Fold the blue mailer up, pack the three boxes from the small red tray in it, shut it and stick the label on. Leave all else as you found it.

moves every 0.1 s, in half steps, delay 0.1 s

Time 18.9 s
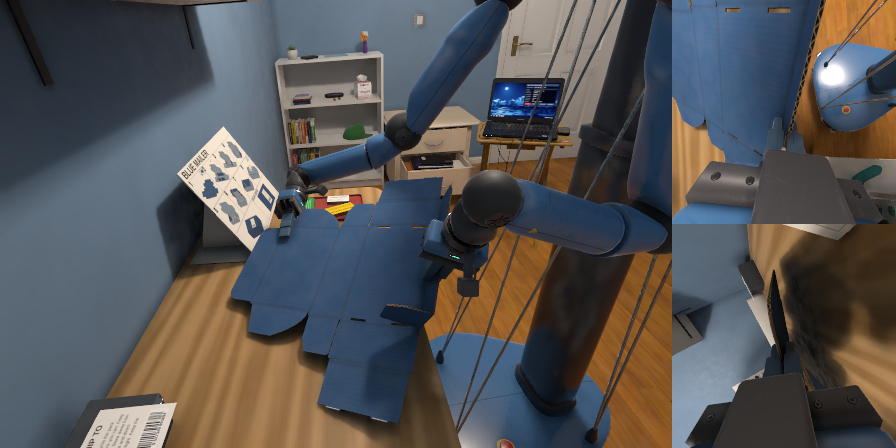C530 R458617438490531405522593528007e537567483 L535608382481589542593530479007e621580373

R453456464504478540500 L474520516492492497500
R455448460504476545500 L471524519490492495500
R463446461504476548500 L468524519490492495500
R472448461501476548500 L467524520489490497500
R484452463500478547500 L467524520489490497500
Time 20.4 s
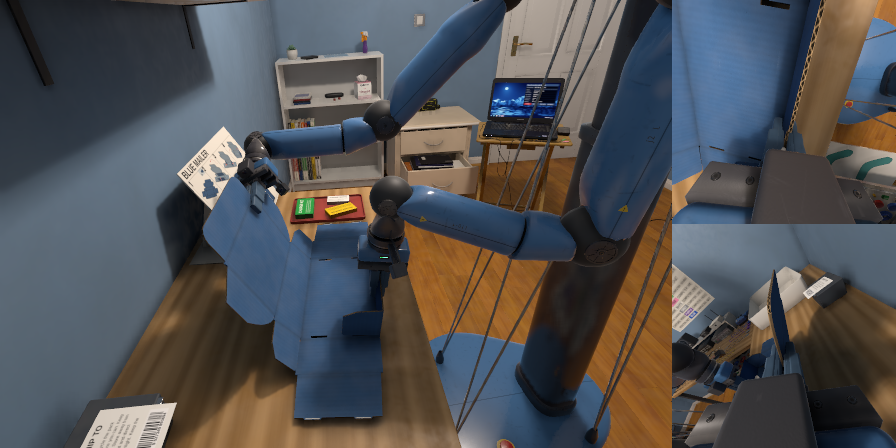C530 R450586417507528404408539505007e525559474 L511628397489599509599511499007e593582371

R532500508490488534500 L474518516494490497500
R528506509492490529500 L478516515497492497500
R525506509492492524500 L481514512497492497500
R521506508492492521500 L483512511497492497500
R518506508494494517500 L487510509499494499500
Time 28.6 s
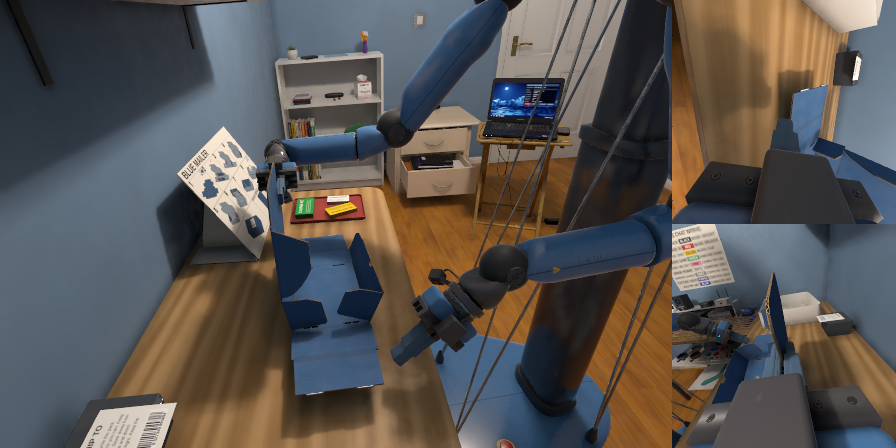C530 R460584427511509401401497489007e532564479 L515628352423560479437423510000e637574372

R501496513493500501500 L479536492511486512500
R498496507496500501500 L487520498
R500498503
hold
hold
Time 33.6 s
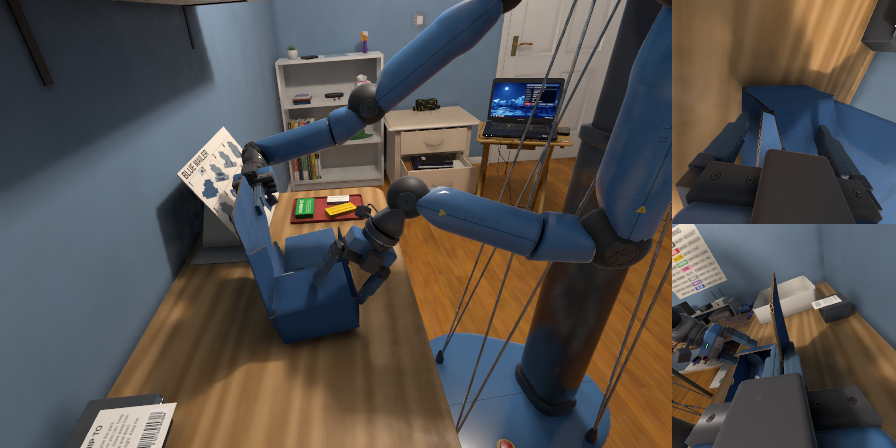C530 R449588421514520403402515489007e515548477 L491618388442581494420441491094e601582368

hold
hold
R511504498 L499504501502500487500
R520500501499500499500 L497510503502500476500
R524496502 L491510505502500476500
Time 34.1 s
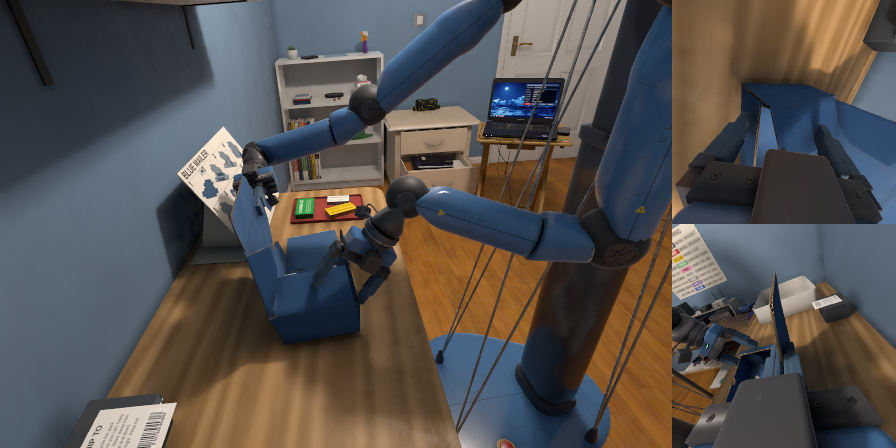C530 R449588421514520403402515489007e516550477 L491619388444583494418444491094e599582369

R527494505 L486510508503500480500
R527492505499498499500 L483508508502500482500
R524490505 L486506505501500483500
R517492501497498497500 L490504504502500490500
hold
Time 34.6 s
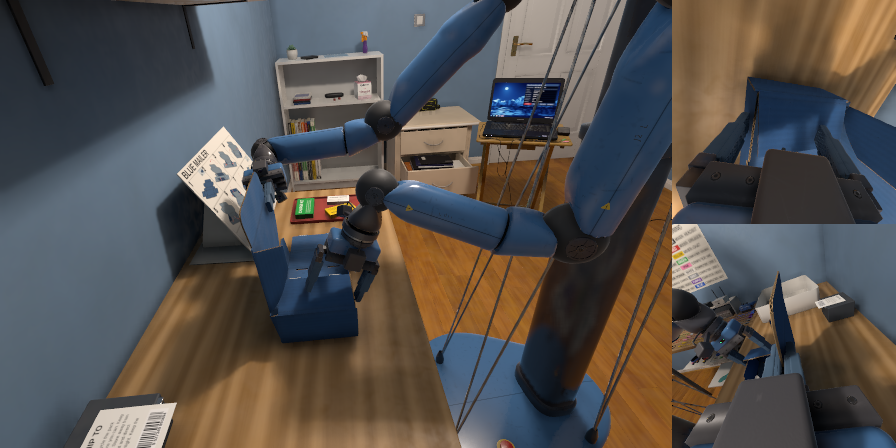C530 R455587423513521403401513490007e526559477 L489621390462592495408461490094e587581372

hold
hold
L493506504503506486500
L491514508504510469500
R504498499 L496516507504506463500
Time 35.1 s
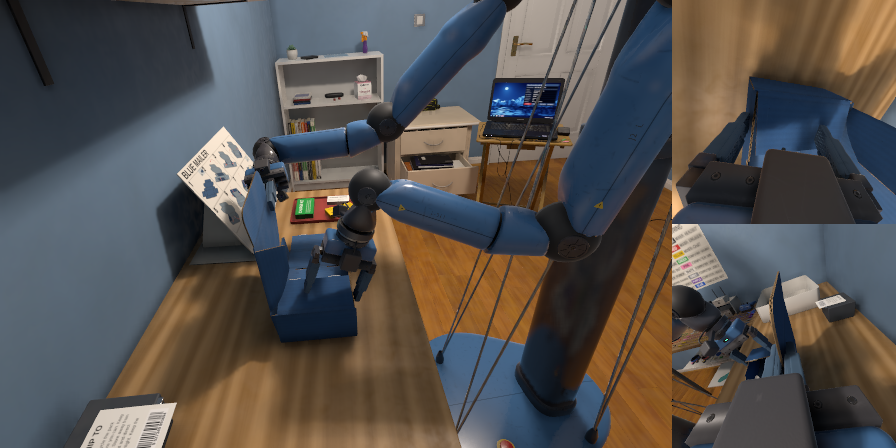C530 R455587423513521403401513490007e526560477 L488621390467594497406467492094e583580373

L506516503503504462500
R504496499497498497500 L523524495501508466500
L540534487501520472500
L550534475501548483500
L551528464500578494500
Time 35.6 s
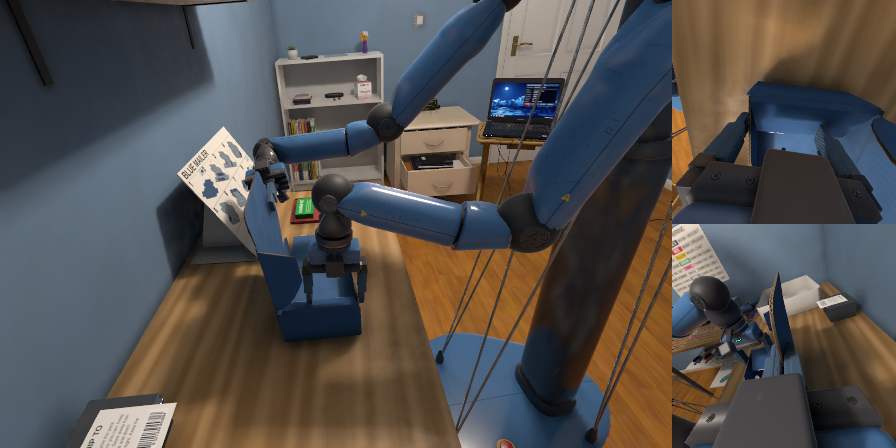C530 R456587423513520403402514489007e526560477 L491626390497600500400497501094e571577374

L538526459497594500500
R501498501 L517524460496602507491
L490524466491604520500
L467522473485602533476
L444512484477588546500
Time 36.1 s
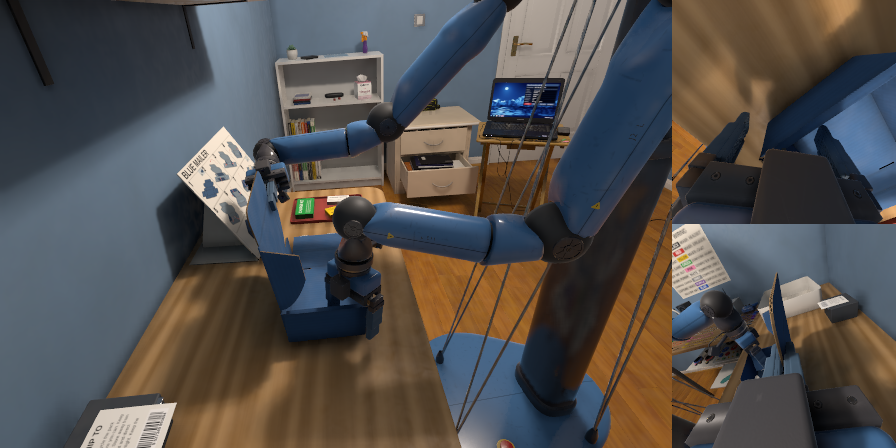C530 R456587423514519403402514489007e526560477 L497633380490600500437494577094e582580371

L431504493474568554460
L432502501477546554473
L445502505484528548460
L469498505492512529460
L490494501497502511463
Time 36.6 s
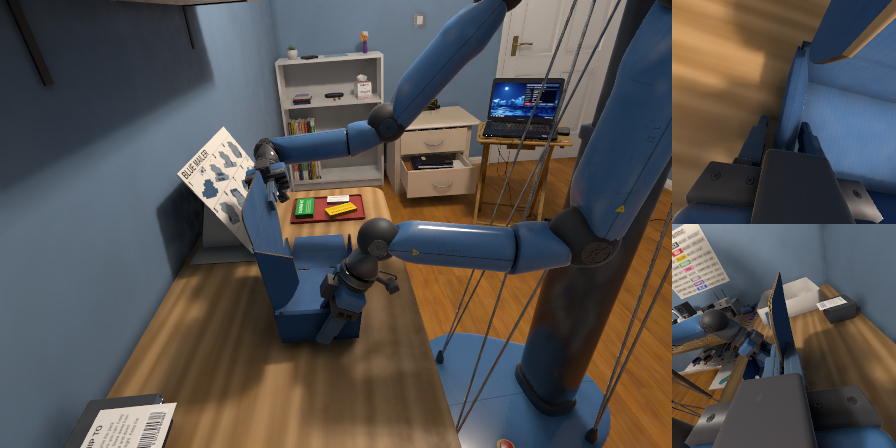C530 R456587423513519403401513490007e527560477 L481635379447585497492499600037e591582370

L497494500
L496492504
L496490504
L496488504
hold
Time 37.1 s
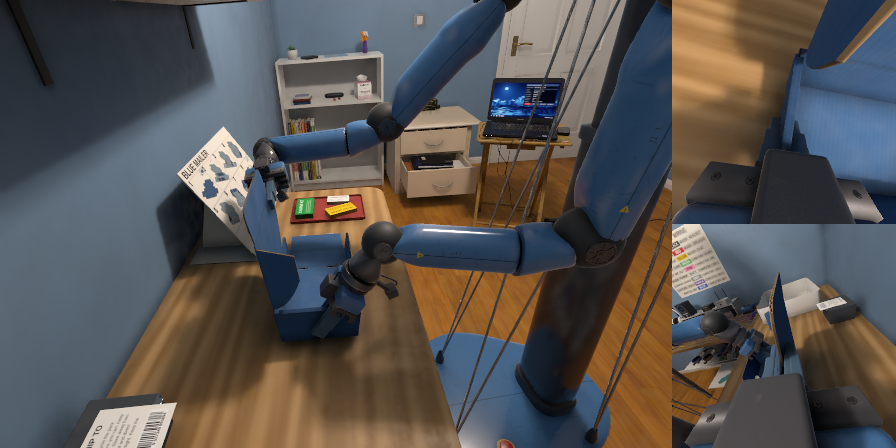C530 R455586423513519403401512489007e526560478 L480634379444582497494500600013e592582370

hold
L496492504500500503500
hold
L496494504500500503508
L496500504
L496508504
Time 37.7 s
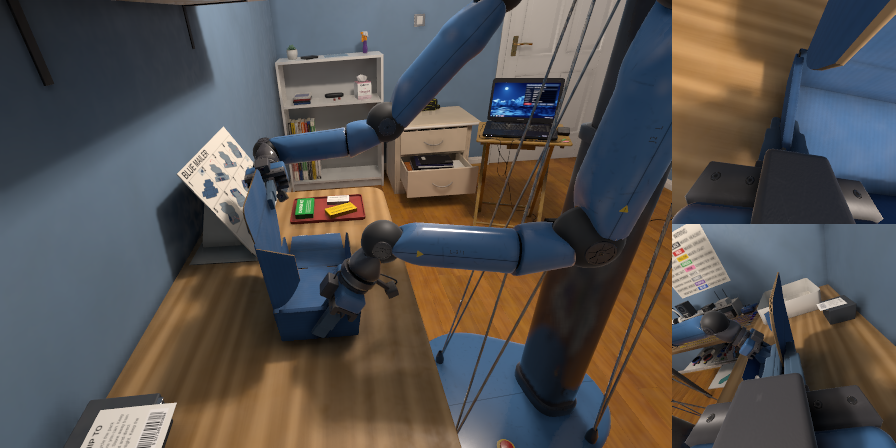C530 R455586423513518403401513489007e526560478 L480634378444583496493500600013e592582370

L497512503
L499516501
L501522501
L504526502
L506528500
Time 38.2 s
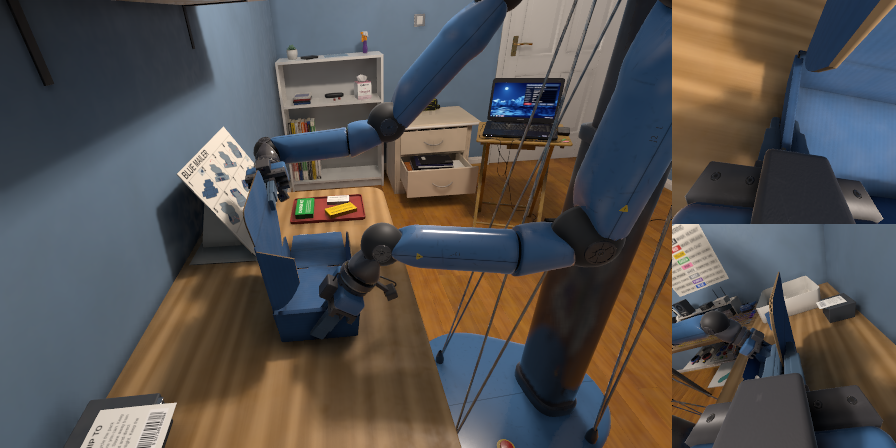C530 R456587423513520403401512490007e527560477 L480635379443582497495500600014e592581370

L507532502
L507532502
L506530500499498501508
L506530500
hold
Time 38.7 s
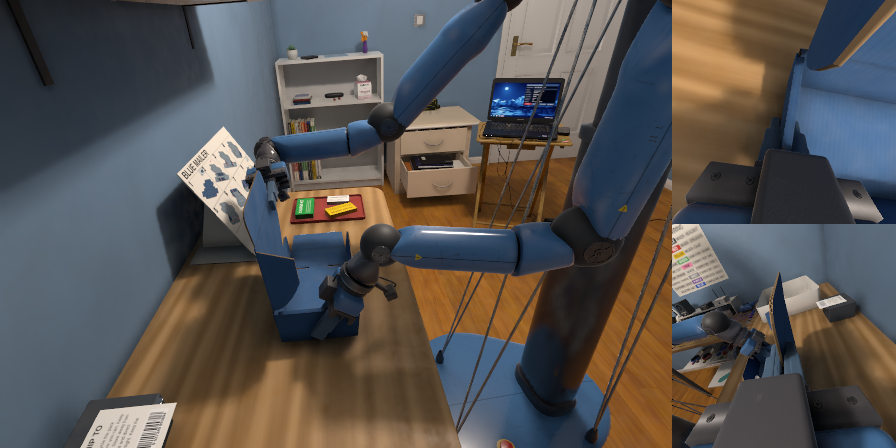C530 R456587423513520403401513490007e527560477 L480636379444583497494499600014e591581370

L506528500498498504500
hold
hold
hold
hold
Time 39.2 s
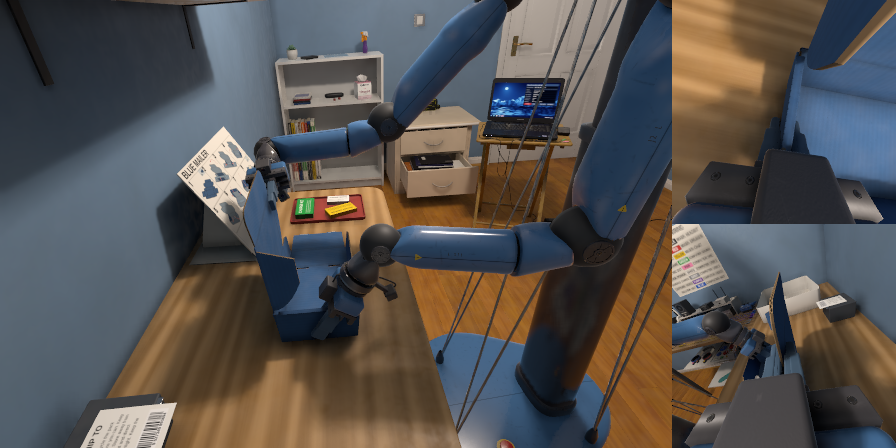C530 R456587423513520403401513490007e527560477 L480636379444583497494499600014e591581370

L501512501498498504490
L499500501
L499494501
L497492503
L497492503
L497490503
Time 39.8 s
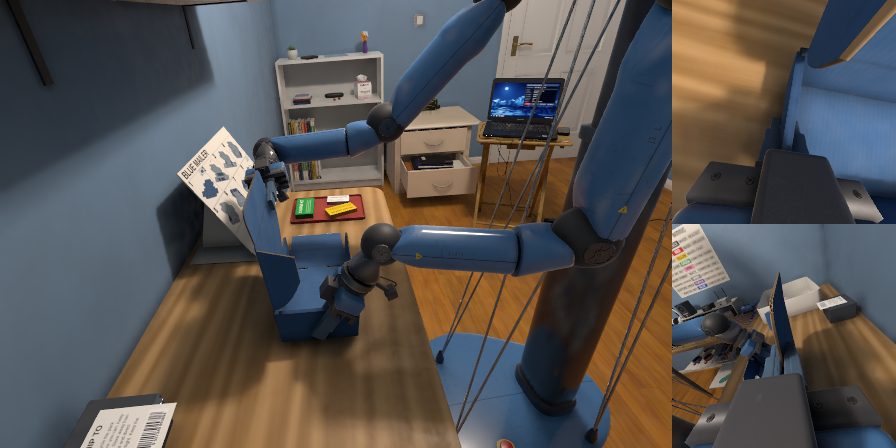C530 R455586423513519403401513489007e526560477 L480636379444583496493500600013e592582370

hold
hold
L496494504
hold
L497494506501500504508
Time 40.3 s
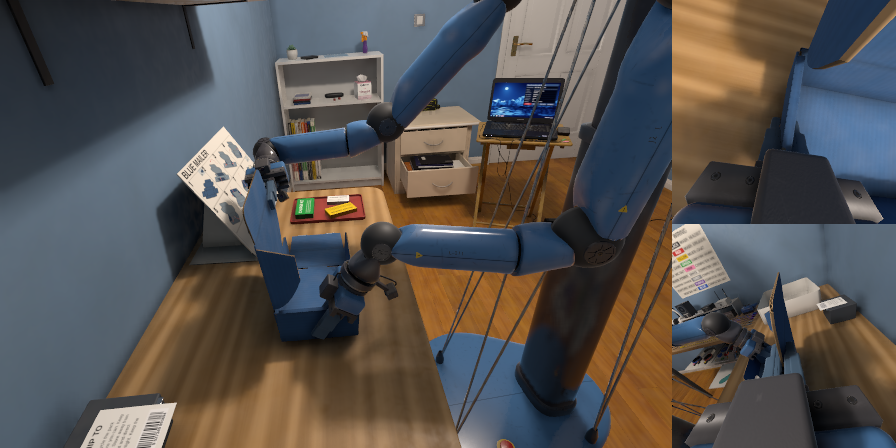C530 R455586423513519403401513489007e526560478 L480635378444583496493500600013e592582370

L497498506
L496502504
L497506503
L500510503
L501516501
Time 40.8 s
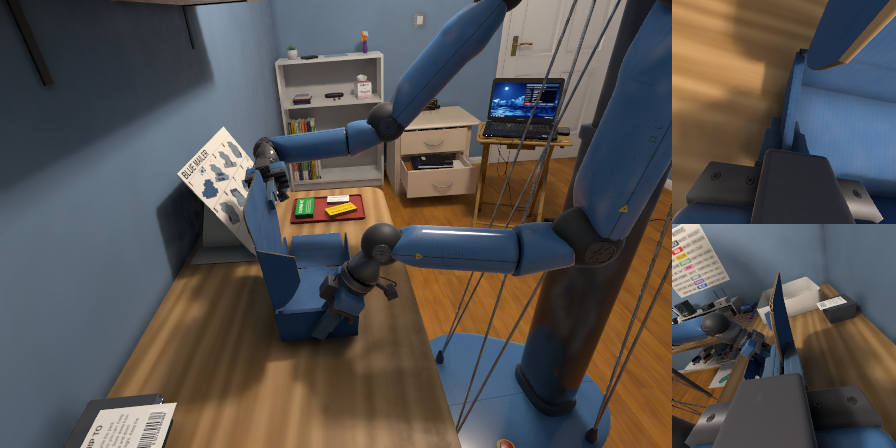C530 R456586423513519403401513489007e526560477 L480636379444583496493500600014e592582370

L501520501
L504526502
L504528502
L506530500
L506528500
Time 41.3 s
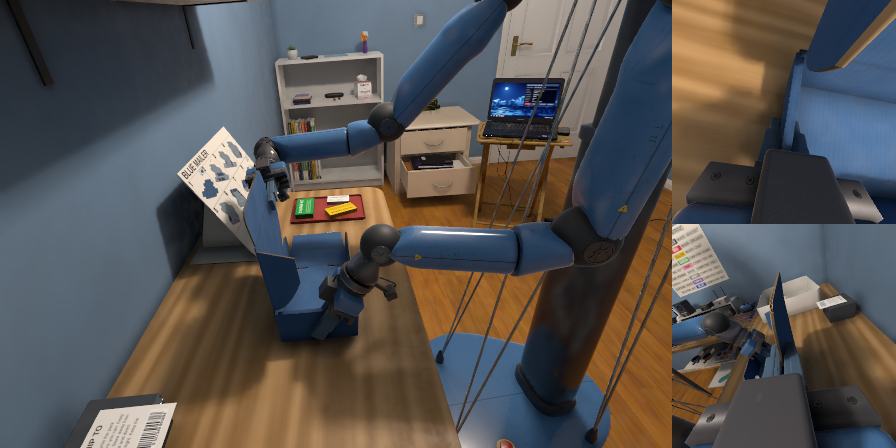C530 R456587423513520403401513490007e526560477 L480636379444583497494499600014e591581370

L506528500498498504500
hold
hold
L503512500498498504490
L501500501
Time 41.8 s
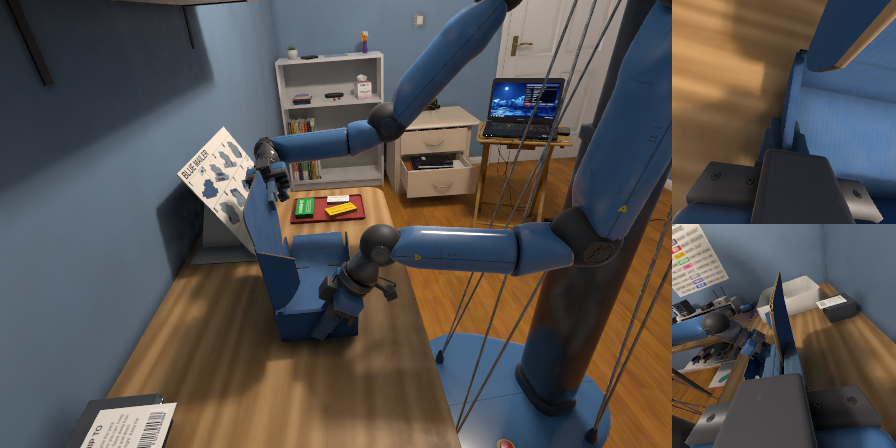C530 R456587423513520403401513490007e527560477 L480636379444583497494500600014e591581370

L499494501
L497492503
L497492503
L498490504
hold
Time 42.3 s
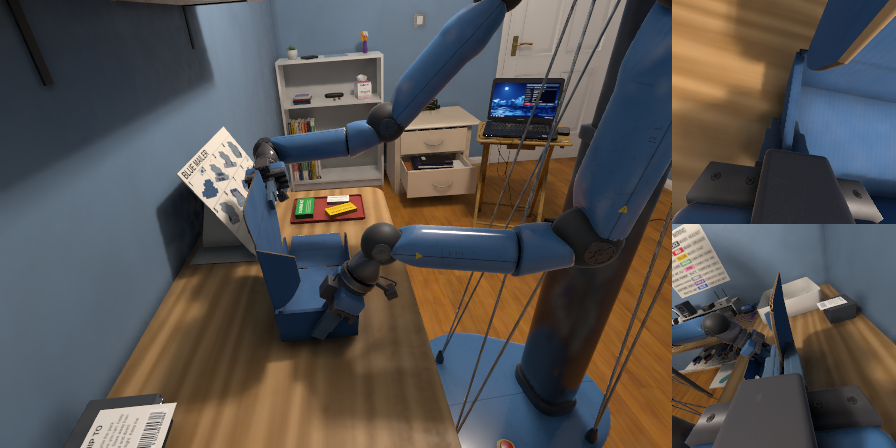C530 R456586423513519403401513489007e526560477 L480635378444583496493500600013e592582370

hold
hold
L497498503500500503508
L497502503
L498508504
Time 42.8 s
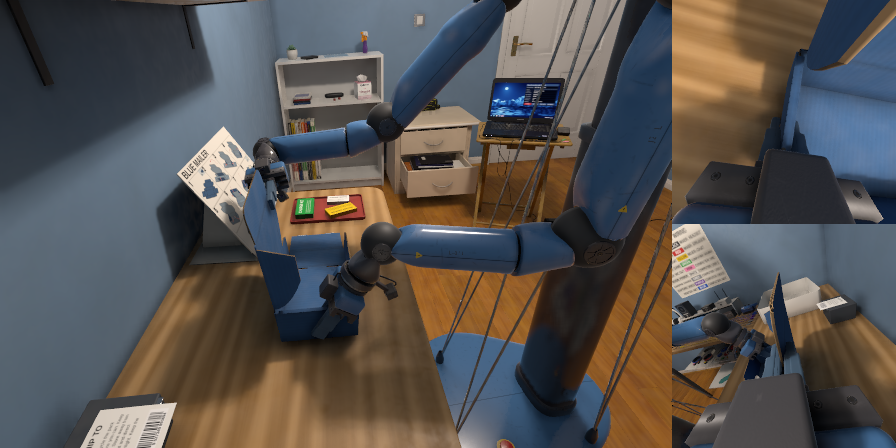C530 R455586423513519403401513489007e526560477 L480636379443582496493500600014e592582370

L500510503501500501500
L501516501
L503520503
L504524502
L506528500
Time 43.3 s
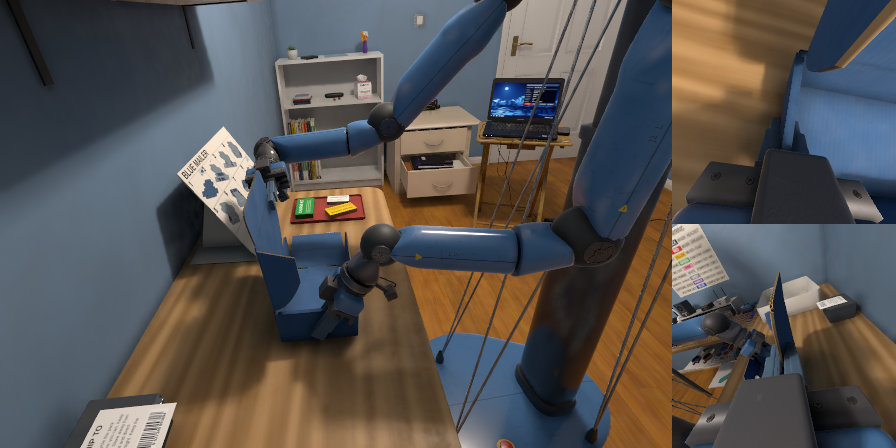C530 R456587423513520403401513490007e526560477 L480636379444583497494499600014e591581370

L506528500
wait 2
L500514500498498504505
L494502497
L493496498
L494494500
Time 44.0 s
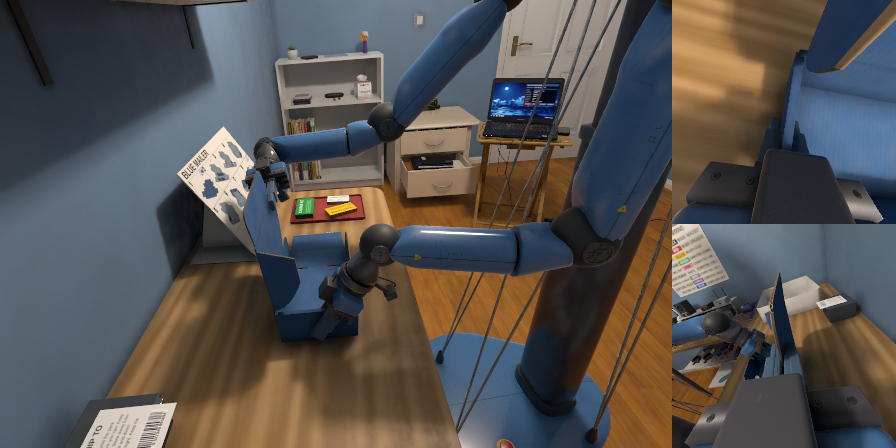C530 R456587423513520403401513490007e527560477 L480636379444583497494500600014e591582370

L497494500
hold
L497498503
L497504503
L499508501
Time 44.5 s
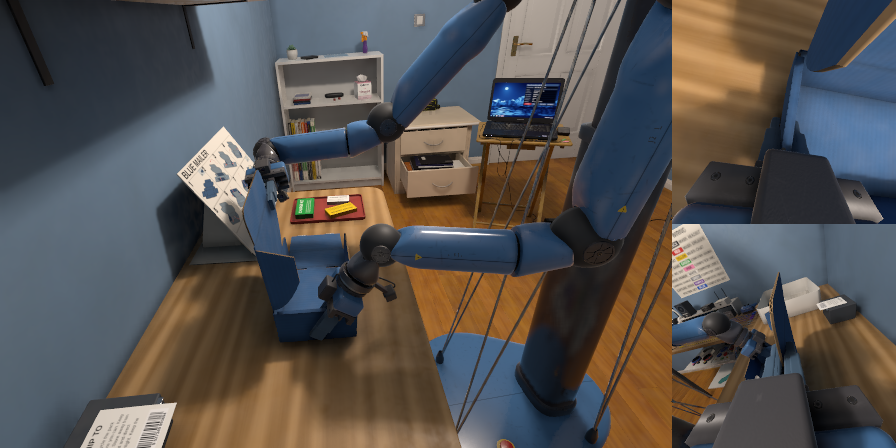C530 R456586423513519403401513490007e526560477 L479636378443582497494500600014e591582370

L501514501
L501518501
L503524500
L506528500
L506532500
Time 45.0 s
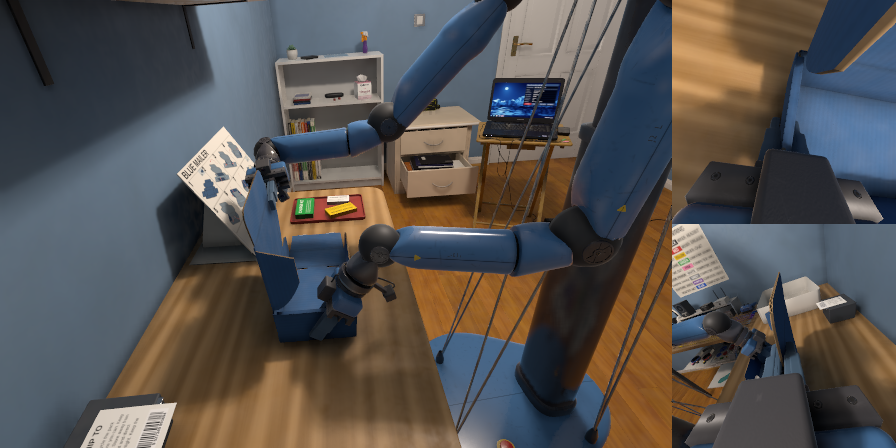C530 R456586423513520403401513490007e527560477 L479636378444583497495500600014e591581370

hold
hold
L503516500498496504510
L500502500498496504508
L494496500
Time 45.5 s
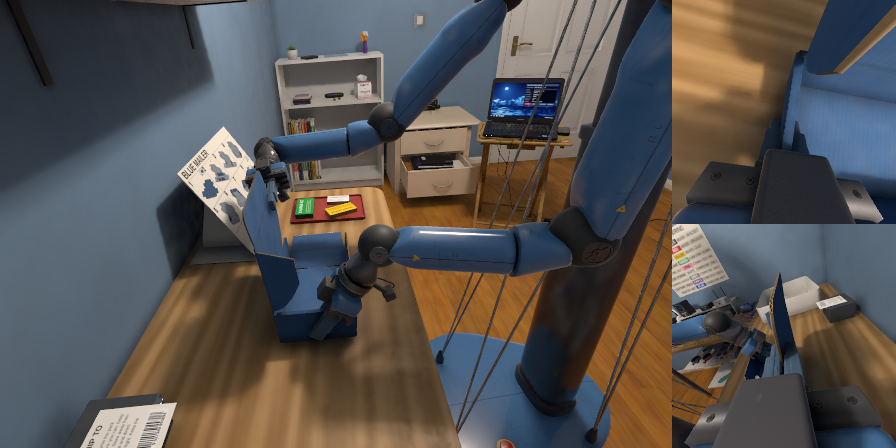C530 R456587423513520403401513490007e527560477 L479636378445583497495500600014e590581370

L489494500
L484494501
L486498500
hold
hold
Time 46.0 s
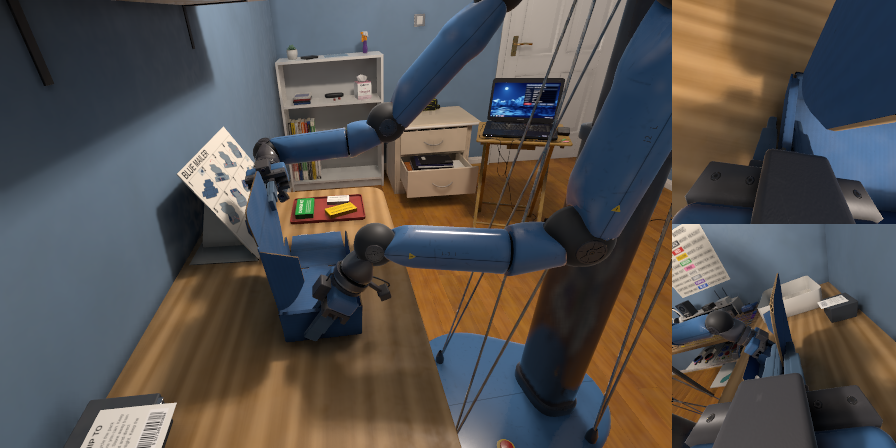C530 R456587423514519403402514489007e526560477 L476635378443582496494500600022e589581370

hold
hold
L507502499497498500500
L513504499493496498500
L510508499492496500500
L504512499
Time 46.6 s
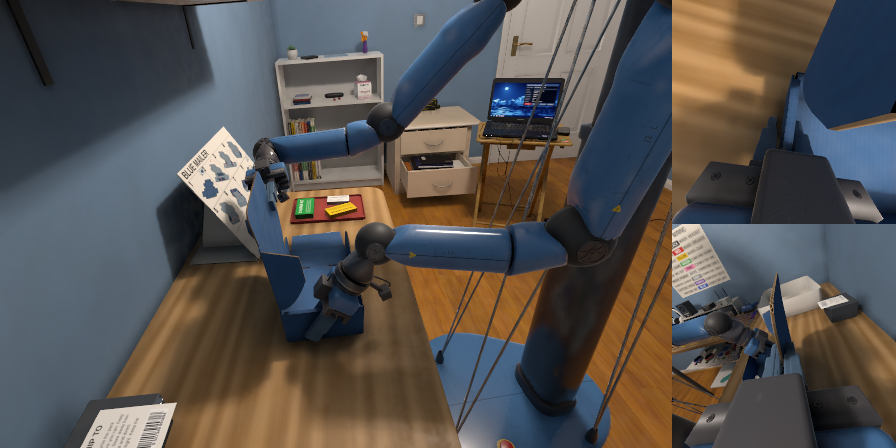C530 R456587423514520403402514489007e526560477 L478635378444582492492503600022e590581370

L504518496497500500500
L506522497
L507526496
L507528496
L507528496
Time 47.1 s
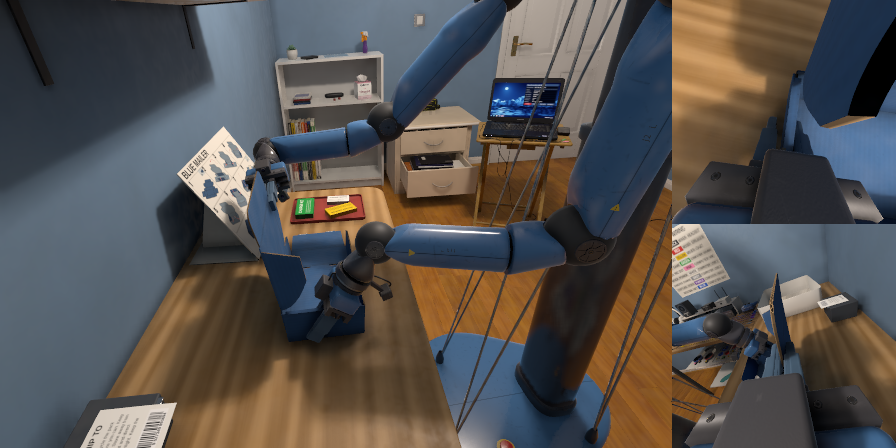C530 R456587423514520403402514489007e526560477 L478636378444583491492505600022e589581370

hold
hold
hold
R497498500499500499533 L503512500504498507478
R498496504 L498500504510498507500
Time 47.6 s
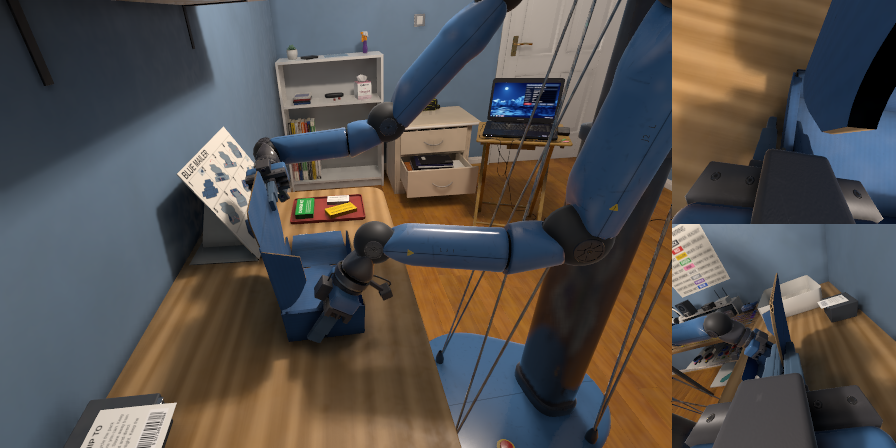C530 R456587423514520403402514489007e526560477 L478636378446583492492505600022e588581370

R496484531 L497498503
R495468565 L499498501501500507500
R492460597510498502500
R491470613523498504500
R481522608542498507489
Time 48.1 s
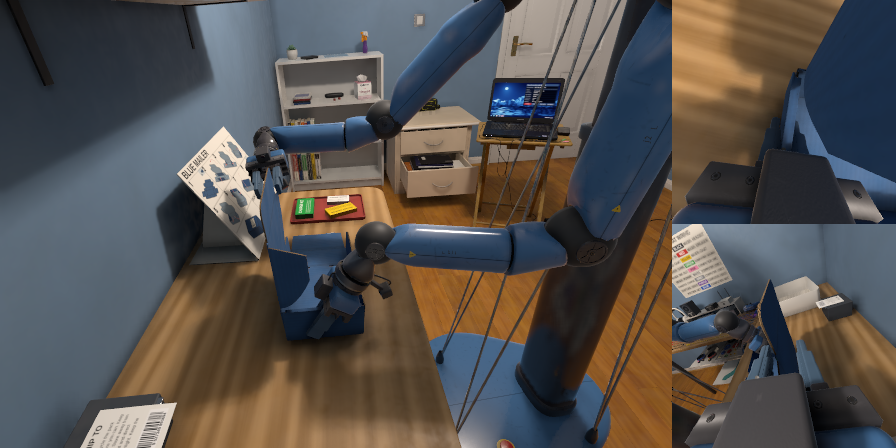C530 R454580439514524404401513489040e525558485 L478635379444583495491500600013e589581370

R474578593560496512473
R477608563570494514500
R482620533576494514460
R474626516577496515500
R466624507576496517500
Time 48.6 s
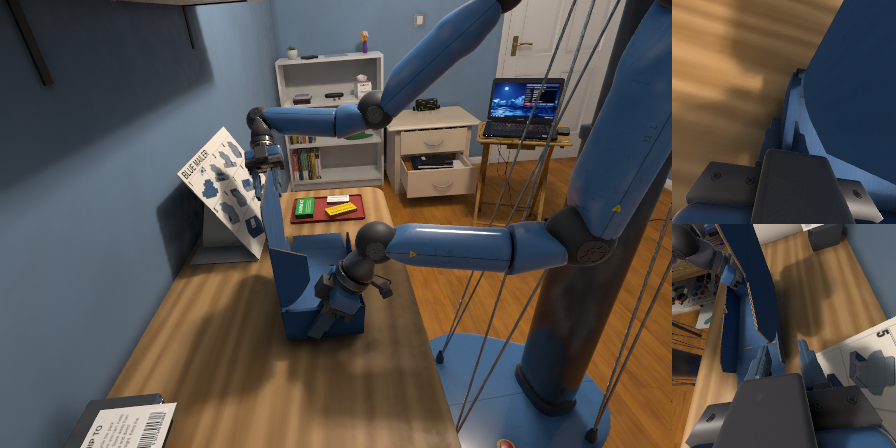C530 R449600457511570429401508492040e521554486 L478635379444583495491500600013e589581370

R476622495570496514500
R496612481562496513500
R531572471539496510500
R559528467515498508500
R566506471504500510500
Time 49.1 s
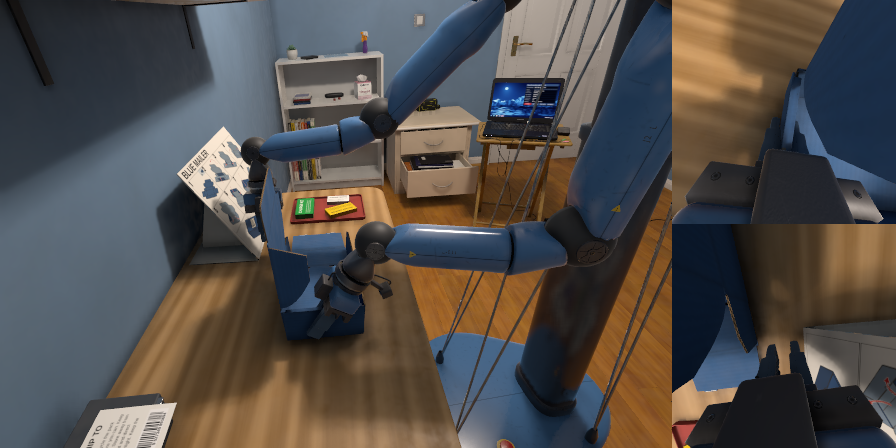C530 R447628454503597478400501490011e524558472 L478635379444583495491500600013e589581370

R560500479501500516500
R553500486498500518500
R553502486498500518500
R552502476499498517500
R548500466500498514500
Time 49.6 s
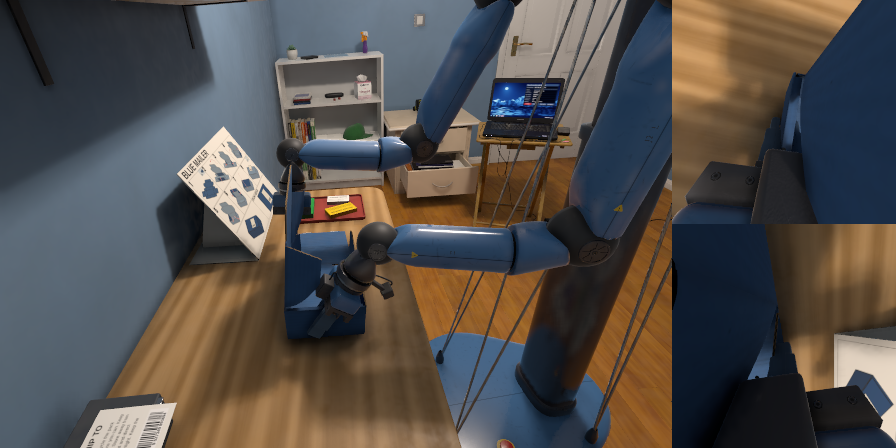C530 R462628450489597478401487491000e548574471 L478635379444582497494500600013e590581370

R541500456500498514500
R534502449501500513500
R520502445500500511500
R509502445500498508500
R495502445500498508500 L497504500
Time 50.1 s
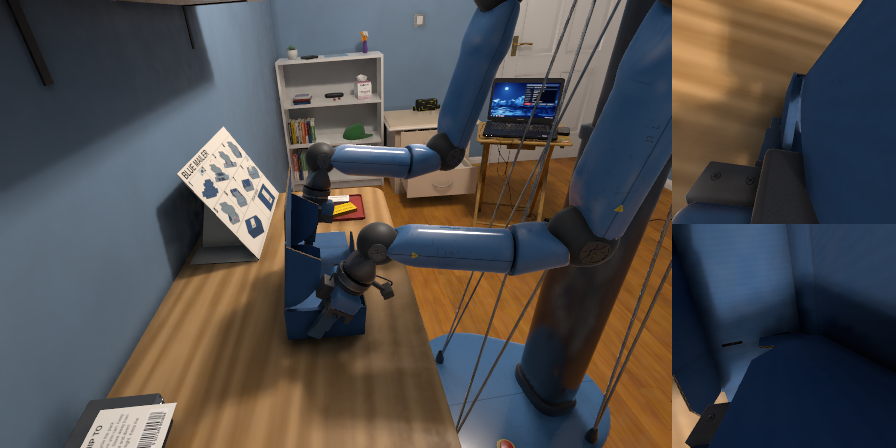C530 R472628437476594478404474492000e563579469 L478635379444583496492500600013e590581370

R483504444
R471506448501498504500
R462506456501498504500
R467504471
R484498485
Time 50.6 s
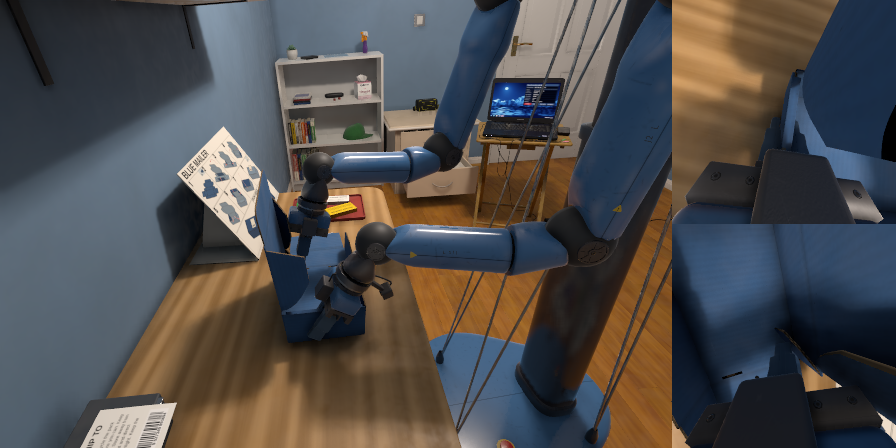C530 R467629426472593477405469491000e559577466 L478635378445583494490500600013e589581370

R521486496501502499500
R561474506500508497500
R590466526500534489500
R600462546502560479500
R590466561502574476500
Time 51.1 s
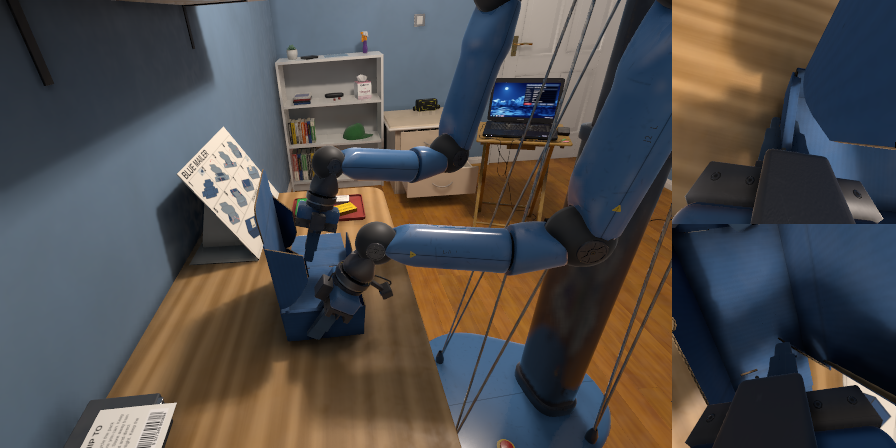C530 R476623427473594480404473502000e566579467 L478635379444583495491500600013e590581370

R577474568502578473500
R574486568501580472500
R577498568502580473500
R576524566502578473500
R567550560502572476500
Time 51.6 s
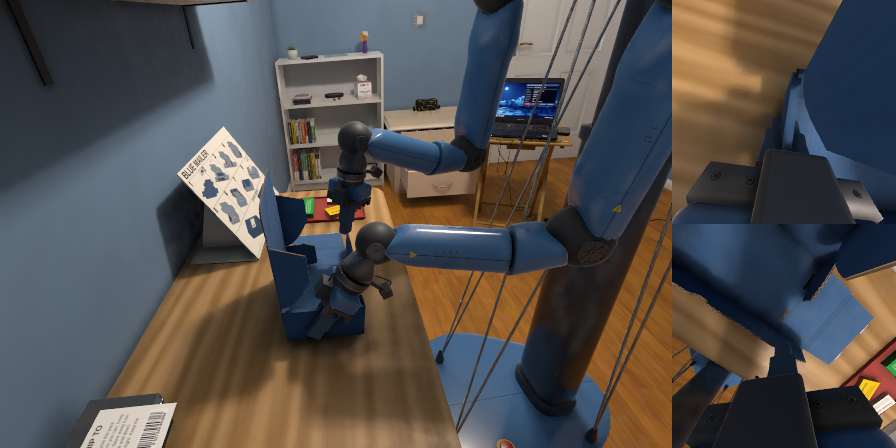C530 R499617444488599497426493567000e578582473 L478635379444583495491500600013e589581370

R537568537501550483500
R501568513500528492500
R467540500502524496500
R445510500501530499500
R442496499500534500500
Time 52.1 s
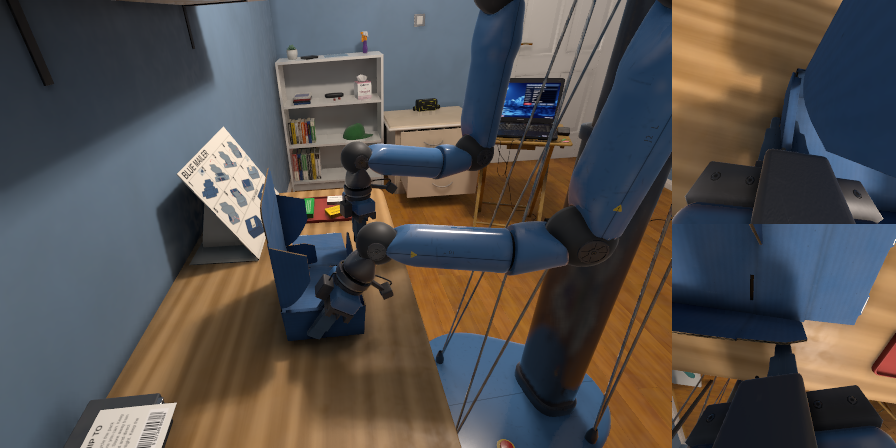C530 R504632453500600500462500592000e581582474 L478635379444583495491500600013e590581370

R448496497500536500500
R445494480500536500500
R445494461500536503500
R458496449500536503500
R474498443500536500500
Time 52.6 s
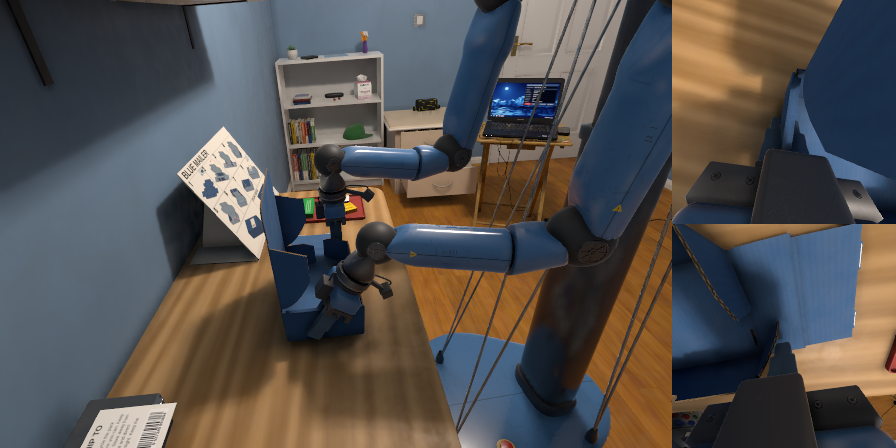C530 R489631448500600500495500600000e566580470 L478635378444583494490500600013e589581370

R492498439500536500500
R508498438500536500500
R526500446499536501500
R535502456499536501500
R532504470499536499500
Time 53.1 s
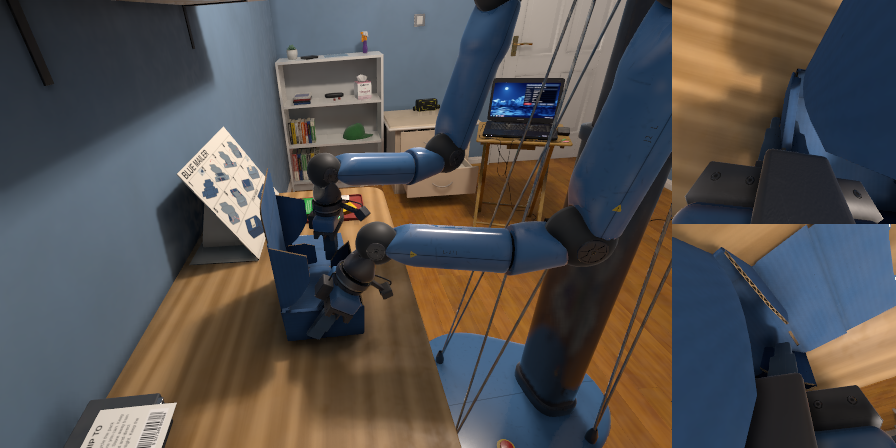C530 R490631431499600500533500595000e563578464 L478635379444583495491500600013e590581370

R520496484499534499500
R500460492500522500500
R487426501498510504500
R495424532491522522500
R516446567483540540500
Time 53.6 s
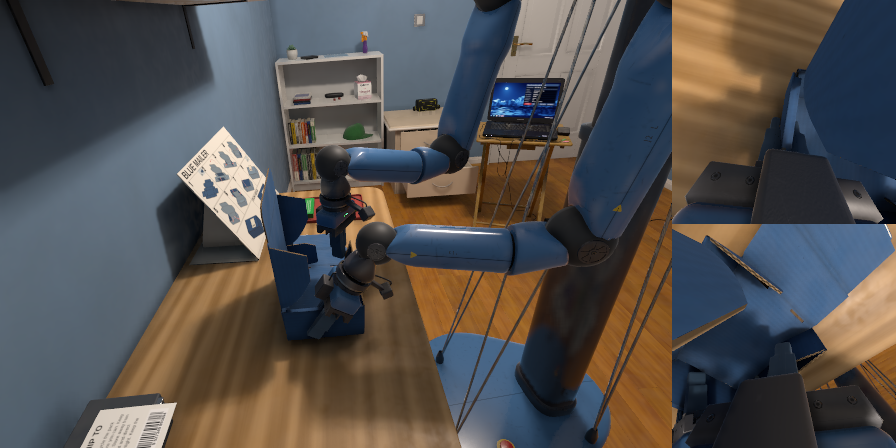C530 R492622428498600500552501586000e563578464 L478635379444583496492500600013e590581370

R533476585478552550500 L500502500501500504500
R539500589477556557500 L499502499507500504500
R540520586477556557500 L499504499511500503500
R537534580478556556500 L500504497514500503500
R530540576480554555500 L500504497515500505500
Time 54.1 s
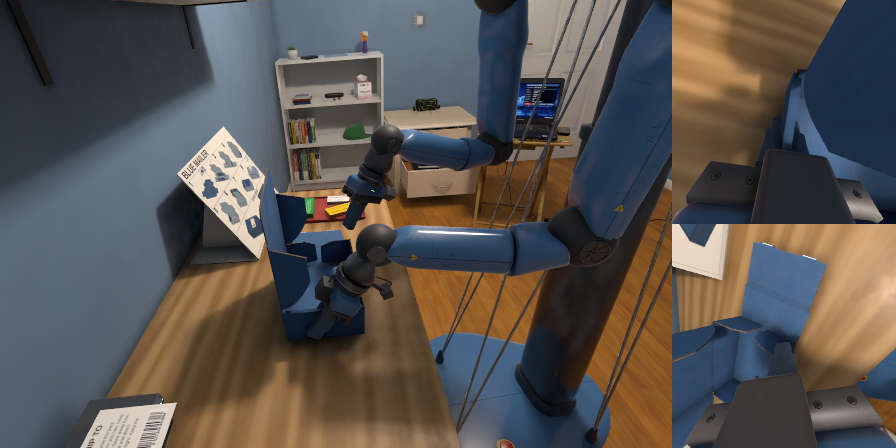C530 R499617449452587492574545550000e601581481 L478635379444583499491496600013e590581370

R517544571483546549500 L500504497514500503500
R506548565484538542500 L500504497513500505500
R500550555486534535500 L500504497511500503500
R486550532492522524500 L500504497510500505500
R477546511497510511500 L499504499508500503500
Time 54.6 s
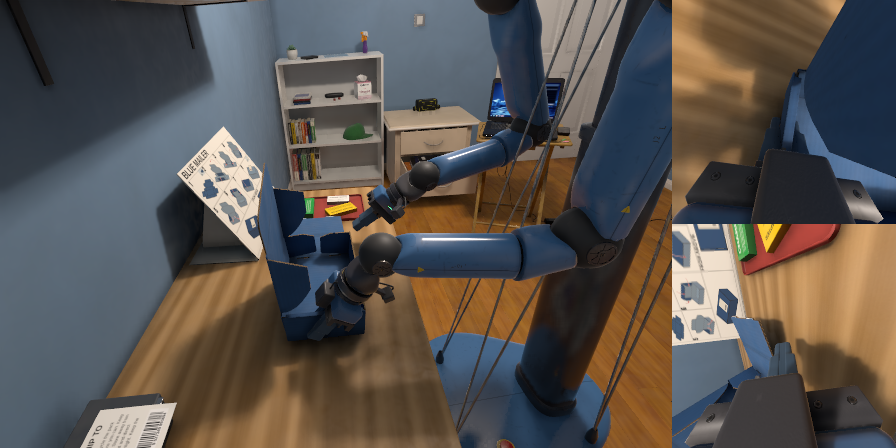C530 R503629468420560507560579509000e623573488 L478635378443582509491483598013e591581369

R484528501498504504500 L499504499506500503500
R494510500
hold
hold
R480500497
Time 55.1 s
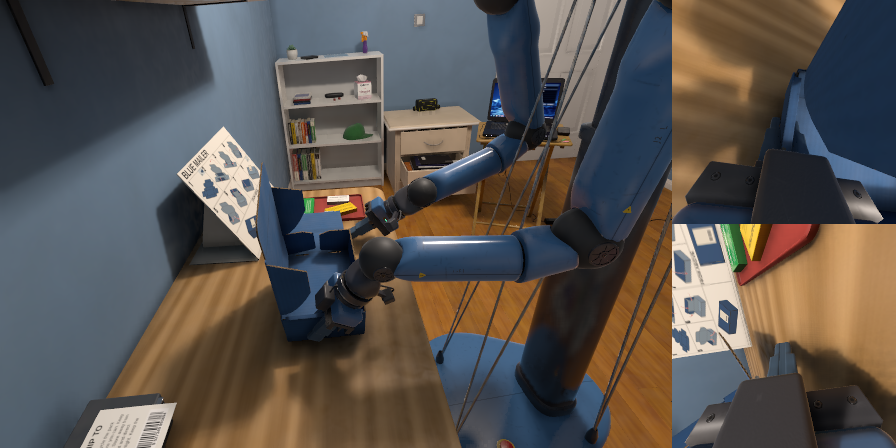C530 R499636469417555510556583505000e619575486 L478635378443581512491479597013e591582369

R461502493500502500500
R456502494
R465498497506500500500
R477480502524500502500
R487458504538500503500
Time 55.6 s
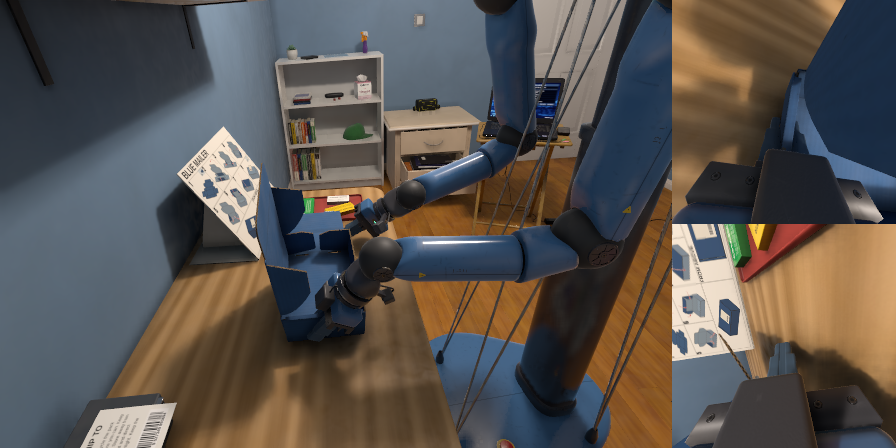C530 R491636468417555511556583506000e612578483 L478635378443581512491479597013e591582369

R494450503527498502500
R499458501508496500500
R499474501496494496500 L499504501497500503500
R496484501489494494500 L499504501491500503500
R493490501485496492500 L500504503489500502500
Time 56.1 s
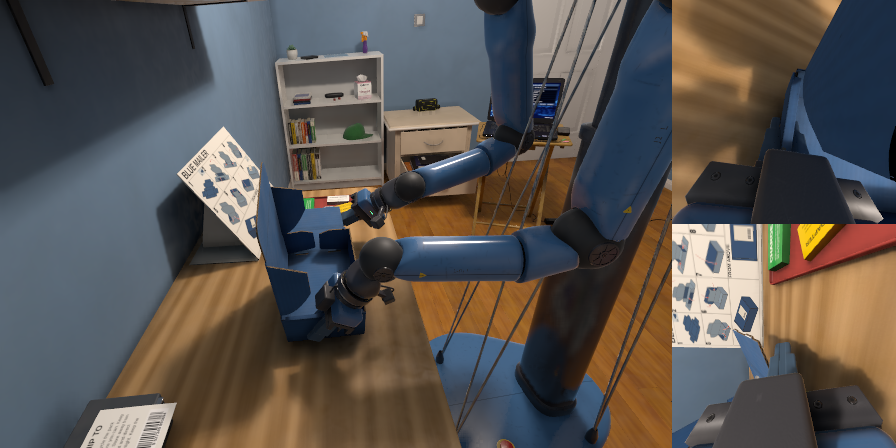C530 R490626468417552518555581522000e612578485 L478635378443581512491480598013e591582369

R493494498483496488520 L500504503486502502500
R492492494482494487500 L498504504484502504500
R493492490482494487540 L500502503483502502500
R501494483481494485540 L500504503483504502500
R509498475482494484540 L500502503483506502500
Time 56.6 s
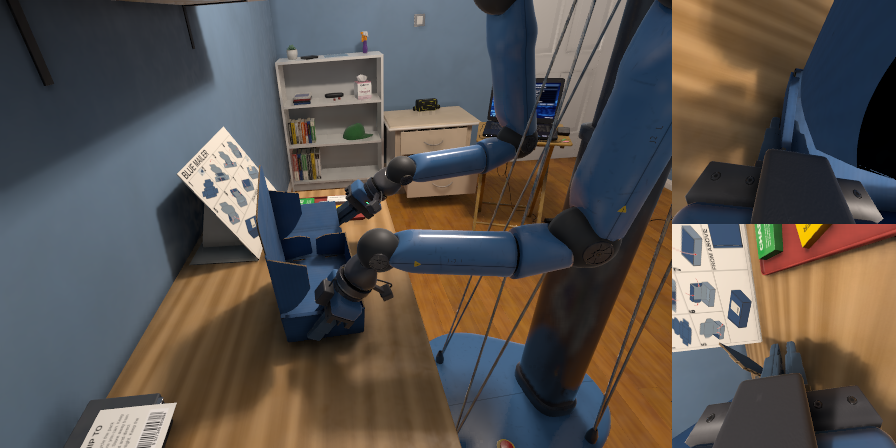C530 R488624467422563505563577512017e612578481 L478635378444583502489490599014e590581369

R513494464485494487538 L500502503487506504500
R516488455490496490540 L500502503491504503500
R520484443496498490534
R525484436499500490500 L500504500497502503500
R528490433500500492500
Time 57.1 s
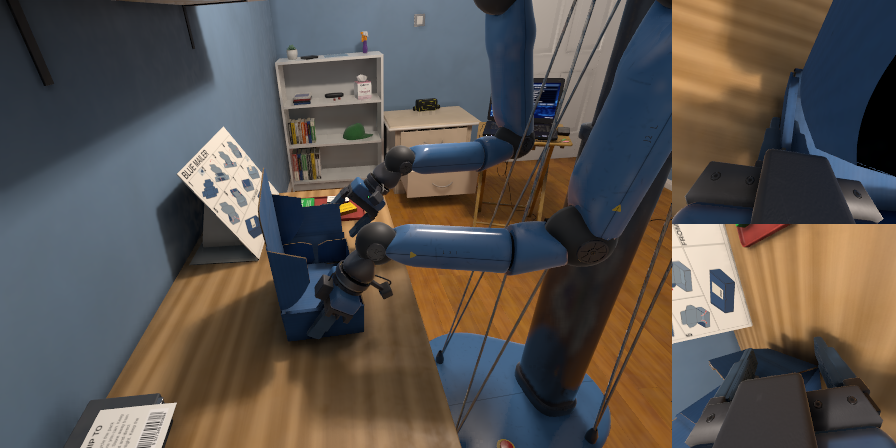C530 R492621457430571494571570507089e610578482 L478635379444583495491499600014e589581370

R528496433500500494500
R513492447499500496500
R496486463500498494500
R484486466500498492500
R479494460500498486500
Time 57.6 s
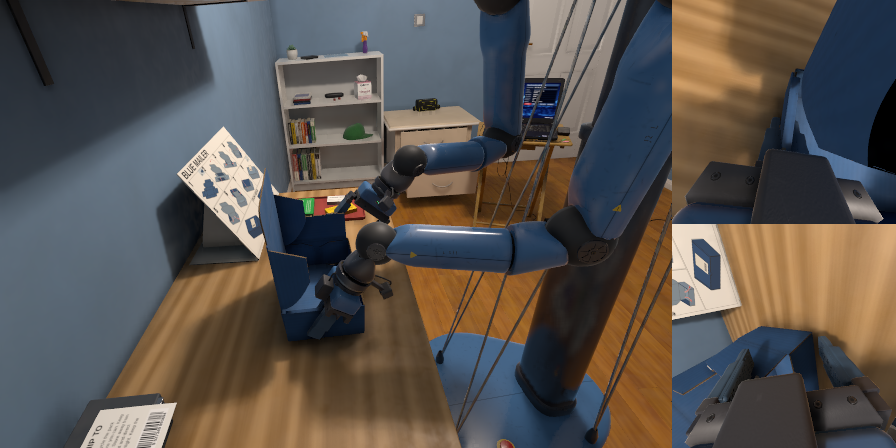C530 R497618442435575495575566506094e604580486 L478636379444583496491499600013e589581370

R473504454501496480500
R473508454501496475500 L498500507
R482514460503496468500
R488520464503496459500
R494524476503496456500
